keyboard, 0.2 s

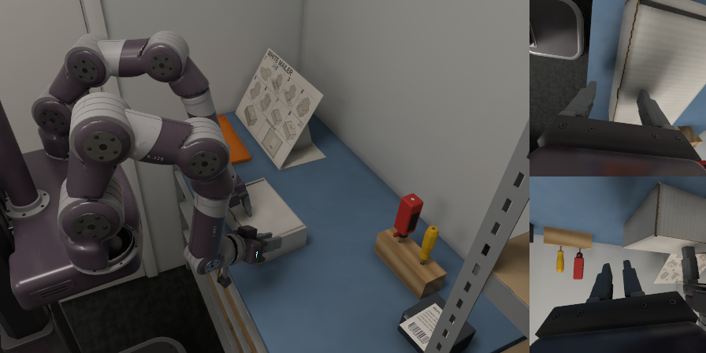R 30 815 762, 68 43 60, -72 24 65, 22. L -71 873 902, 18 98 0, 88 -16 46, 73. Base. Camera 956, 1 63 78, 100 -1 0

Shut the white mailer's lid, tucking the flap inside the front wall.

R> d34 r8 s37 k8 q2 l8 z3 L> r19 w3 x7
